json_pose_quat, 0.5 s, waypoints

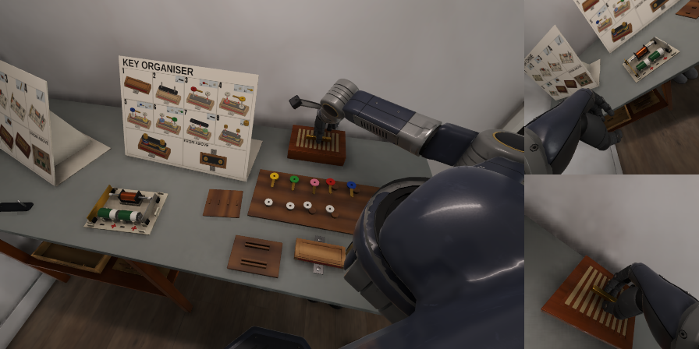R 490 -530 56, 0 0 -100, 70 -71 0, 12, tips 15 31 125, 24 58 126, 6 58 126, -10 40 66, -22 39 60. L 557 322 151, -8 12 -99, -77 63 14, 18, tips 15 -24 124, 15 -70 125, 7 -44 74, -10 -40 66, -21 -39 59. Base. Head -34 50. Camera 97 -43 567, 54 -36 -76, -56 -83 0
{"right": {"position": [0.490, -0.530, 0.056], "rotation": [0.001, -0.925, -0.381, 0.000], "gripper": 0.012, "thumb": [0.015, 0.031, 0.125], "index": [0.024, 0.058, 0.126], "middle": [0.006, 0.058, 0.126], "ring": [-0.010, 0.040, 0.066], "little": [-0.022, 0.039, 0.060]}, "left": {"position": [0.557, 0.322, 0.151], "rotation": [0.012, 0.427, -0.901, -0.070], "gripper": 0.018, "thumb": [0.015, -0.024, 0.124], "index": [0.015, -0.070, 0.125], "middle": [0.007, -0.044, 0.074], "ring": [-0.010, -0.040, 0.066], "little": [-0.021, -0.039, 0.059]}, "base": [0.000, 0.000, 0.000], "head": [-0.592, 0.865]}

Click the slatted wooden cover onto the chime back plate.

{"right": {"position": [0.490, -0.531, 0.055], "gripper": 0.000, "thumb": [0.017, 0.056, 0.117], "index": [0.022, 0.045, 0.122], "middle": [0.005, 0.046, 0.121], "ring": [-0.010, 0.040, 0.063], "little": [-0.020, 0.039, 0.056]}, "left": {"position": [0.558, 0.322, 0.151], "rotation": [0.011, 0.427, -0.901, -0.071], "thumb": [0.015, -0.023, 0.124], "index": [0.015, -0.069, 0.125], "middle": [0.006, -0.044, 0.074], "ring": [-0.010, -0.041, 0.065]}, "head": [-0.590, 0.865]}
